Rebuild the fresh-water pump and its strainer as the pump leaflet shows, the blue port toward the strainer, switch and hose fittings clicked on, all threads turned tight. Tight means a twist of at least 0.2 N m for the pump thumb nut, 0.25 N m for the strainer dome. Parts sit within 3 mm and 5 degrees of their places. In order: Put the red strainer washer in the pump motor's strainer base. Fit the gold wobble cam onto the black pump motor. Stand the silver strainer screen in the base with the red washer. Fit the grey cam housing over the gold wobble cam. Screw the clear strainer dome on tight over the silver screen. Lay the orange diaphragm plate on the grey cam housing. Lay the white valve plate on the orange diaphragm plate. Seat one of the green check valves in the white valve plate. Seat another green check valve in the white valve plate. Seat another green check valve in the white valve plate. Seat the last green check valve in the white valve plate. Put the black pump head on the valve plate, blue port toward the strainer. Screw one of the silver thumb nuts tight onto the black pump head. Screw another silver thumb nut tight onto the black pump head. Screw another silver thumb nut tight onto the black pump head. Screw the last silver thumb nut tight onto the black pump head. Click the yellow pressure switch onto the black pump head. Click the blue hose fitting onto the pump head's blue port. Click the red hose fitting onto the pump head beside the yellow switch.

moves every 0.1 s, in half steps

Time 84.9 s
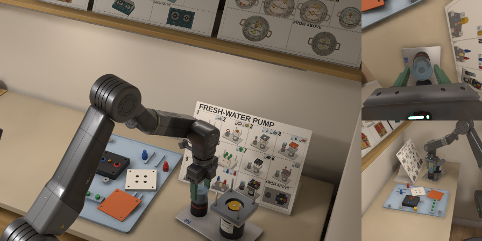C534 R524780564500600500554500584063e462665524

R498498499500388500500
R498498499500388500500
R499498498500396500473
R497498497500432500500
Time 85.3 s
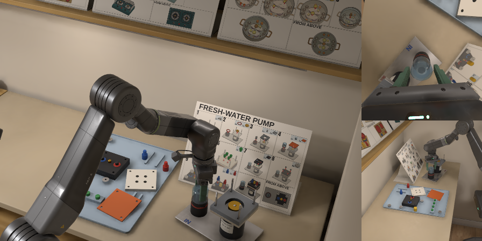C534 R524780564500600500476500597063e462665524

R497498497500472500500
hold
R498498499
hold
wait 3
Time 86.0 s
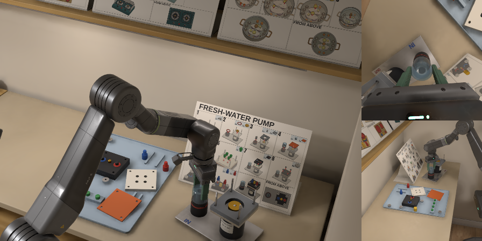C534 R524780564500600500464500593052e462665524

R498498499500544500500
R498498499501586498500
R498498499501604498500
R498498499501606498500
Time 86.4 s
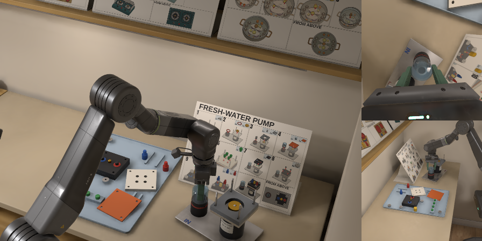C534 R524780564500600500514500599052e462665524

R498498499501606498500
R498498499501604498500
R498498499501604498500
R498498499501606498500
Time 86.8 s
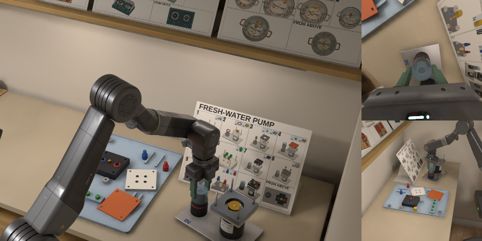C534 R524780564500600500580500561052e462665524

R498498499501606498500
R498498499501604498500
R498498499500604500500
R498498499500606500500
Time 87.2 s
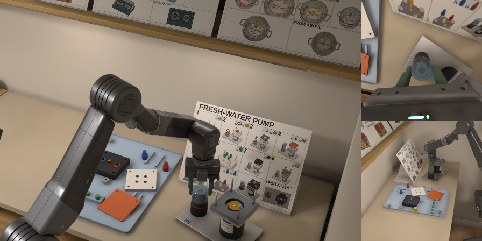C534 R524780564500600500599500487052e462665524

R498498499500606500500
R498498499500606500500
R498498499500604500500
R498498499500604500500
